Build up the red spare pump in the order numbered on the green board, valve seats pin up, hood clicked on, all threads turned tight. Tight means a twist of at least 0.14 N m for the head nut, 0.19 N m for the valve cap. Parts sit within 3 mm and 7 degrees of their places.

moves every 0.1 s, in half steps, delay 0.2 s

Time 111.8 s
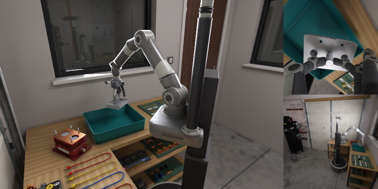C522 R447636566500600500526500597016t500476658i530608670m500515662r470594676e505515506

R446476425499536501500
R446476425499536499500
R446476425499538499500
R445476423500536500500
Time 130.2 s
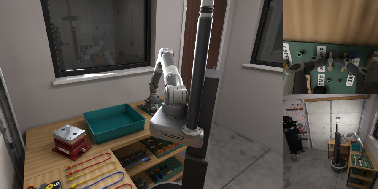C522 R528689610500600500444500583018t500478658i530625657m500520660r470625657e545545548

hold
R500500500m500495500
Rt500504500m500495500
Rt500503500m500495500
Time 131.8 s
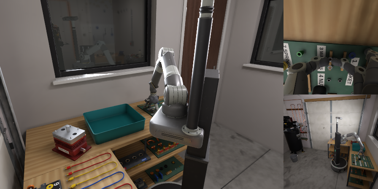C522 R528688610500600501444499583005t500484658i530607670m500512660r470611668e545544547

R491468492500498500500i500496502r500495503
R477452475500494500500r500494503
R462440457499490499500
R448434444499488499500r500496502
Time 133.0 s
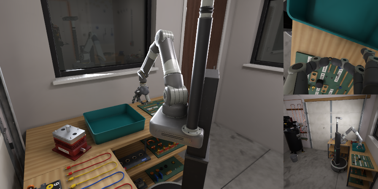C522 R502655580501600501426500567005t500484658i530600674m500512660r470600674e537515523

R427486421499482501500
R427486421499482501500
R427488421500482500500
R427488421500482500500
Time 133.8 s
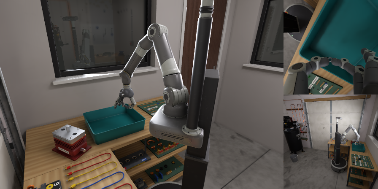C522 R469648544500600501410500544005t500484658i530600674m500512660r470600674e525507506

R427486421499482501500e476500482
R428486419499482501500e475502484
R428486422499482501500e470504484
R425486422499482501500e467506484
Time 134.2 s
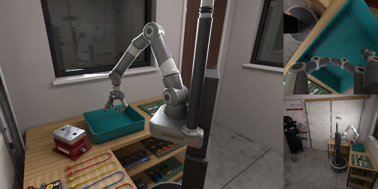C522 R451645524500600500404500528005t500484658i530600674m500512660r470600674e517506500

R427488421500482500500e464508484
R428488419500482500500e461510484
R428486422499482501500e461512484
R427486421499482501500e460516485
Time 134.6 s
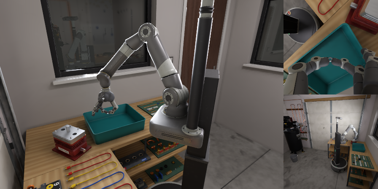C522 R437642508501600501401501516005t500484658i530600674m500512660r470600674e510507497

R427486421500482500500e457518485
R428486422501482501500e456520483
R427488421500480503500
R430490421499480501500
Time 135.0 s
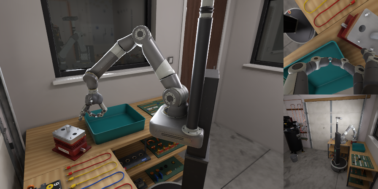C522 R420639490501600501400501502004t500484658i530600674m500512660r470600674e501511493

R428498422500482500500
R428512422500482500500
R433528428499484501500
R441538437500486503500
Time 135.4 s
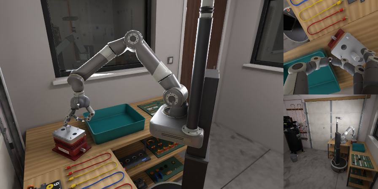C522 R404638472501600501401501487004t500484658i530600674m500512660r470600674e489517488

R453538450500488503500
R467532463501490501500
R481520479
R493508493499498501500
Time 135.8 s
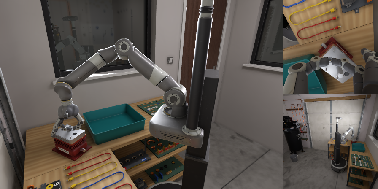C522 R392646459501600501403501477004t500484658i530600674m500512660r470600674e476528483

hold
hold
hold
R499516499
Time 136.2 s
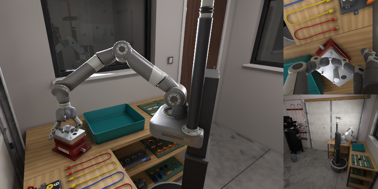C522 R391648457500600500403500475004t500484658i530600674m500512660r470600674e474531481

R499532501
R499532501
R499520501
R500514500
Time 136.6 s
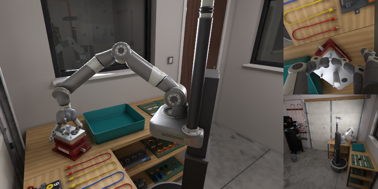C522 R390652457500600500403500475004t500484658i530600674m500512660r470600674e472533481

R500510500
R500506500
hold
hold
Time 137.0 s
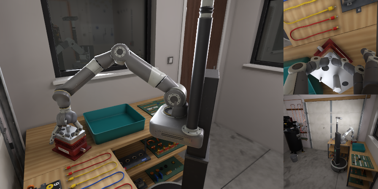C522 R390655457500600500403500475004t500484658i530600674m500512660r470600674e471535481

R501508501
R500518500t500503499m500496498
R500514500t500501500m500499500
Rt500499500m500501500
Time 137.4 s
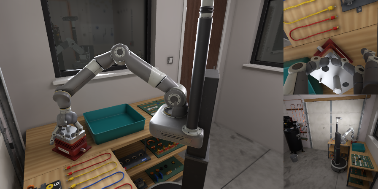C522 R390657457500600500403500475004t500484658i530600674m500512660r470600674e471535481

R500500500t500498500m500503500
Rt500496500m500504500
Rt500495500m500505500
Rt500495500i500512493m500505500r500512493
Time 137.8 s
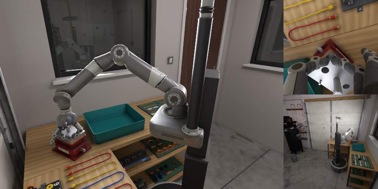C522 R390658457500600500403500475007t500482658i530600674m500513660r470600674e470536481

Rt500498500i500518489r500516490
Ri500519488r500517488
Ri500513490r500513490
R501496501i500508494r500509493
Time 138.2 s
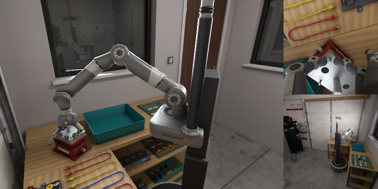C522 R390658457500600500403500475017t500478658i530613666m500518660r470612667e470536481

R511472512500502500500r500506495
R523446525500506500500i500503498e534462518
R541440544500510500500e549448526
R559448563500514500500e559442528
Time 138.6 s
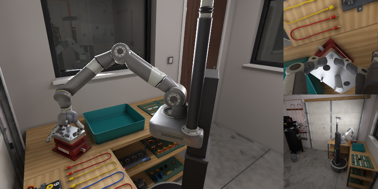C522 R392654459500600500403500477017t500478658i530624658m500519660r470623658e472534482

R565456570500516500500i500501499e565444528
R568462571499516499500
R569474572500518497500
R571486576500518497500
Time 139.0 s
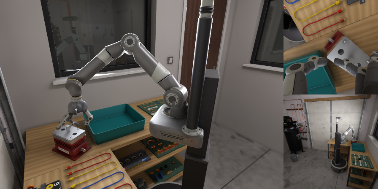C522 R404643473499600500401499487017t500478658i530623659m500519660r470624657e485521488

R572498578500518497500
R572506578500518500500
R571512576500516500500
R571516576500516497500
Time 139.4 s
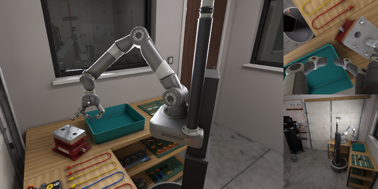C522 R422641492499600500400499503017t500478658i530623658m500519660r470624657e501511493

R571516576500518497500
R569516575500518500500
R571514576500516500500e537492523
R572516578501516499500e535494525
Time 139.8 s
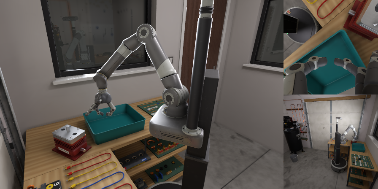C522 R438644509499600500401499516017t500478658i530623658m500519660r470624657e510508497

R571516576501518499500
R572516575500518500500
R569514575500516500500
R571516576501516499500
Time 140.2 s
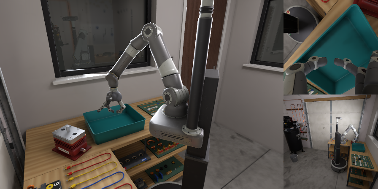C522 R452647525500600500404500527017t500478658i530623658m500519660r470624657e516507501

R571516576501518499500
R572516575500518500500
R572514575500518500500
R571514576501518499500
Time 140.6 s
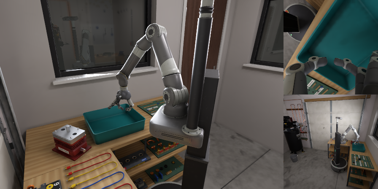C522 R468651542500600500408500540017t500478658i530623658m500519660r470624657e522507506

R569516575501516499500
R571516576500516500500
R571514576500518500500e533518537
R571516576501518499500
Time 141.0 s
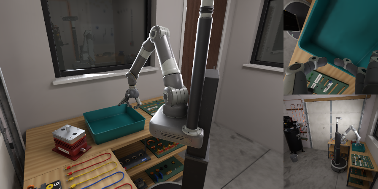C522 R484654559500600500414500552017t500478658i530623658m500519660r470624657e528509513

R571516576501516499500
R571516574500516500500
R571520574500518500500
R569526575501518499500
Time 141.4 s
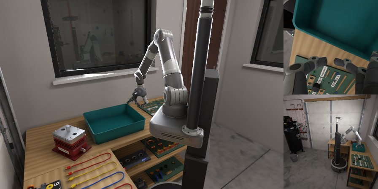C522 R499658576500600500422500563017t500478658i530623658m500519660r470624657e535514521

R568532573501516499500
R567536572501516501500
R568538571503516500500
R567538569501516499500
